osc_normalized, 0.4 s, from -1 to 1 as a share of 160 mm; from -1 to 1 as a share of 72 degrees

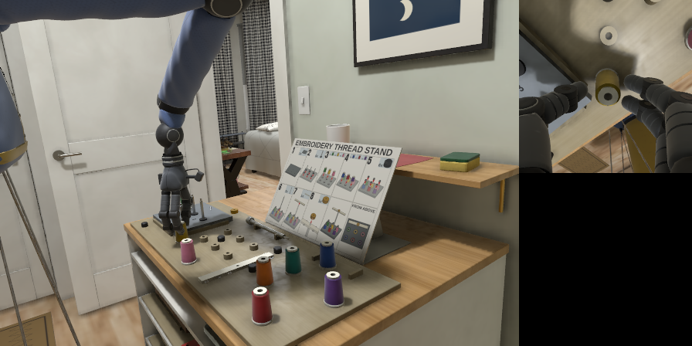R 538 -68 67, -1 0 -100, -60 -80 1, 46, tips 0 -35 177, 15 33 178, -15 34 178. Camera 344 -1099 422, 40 89 -21, 90 -42 -8

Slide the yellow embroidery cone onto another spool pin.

[-0.002, 0.000, -0.002, 0.000, 0.000, 0.000, 0.67, 0.000, 0.075, 0.000, 0.000, -0.075, 0.000, 0.000, -0.076, 0.000]
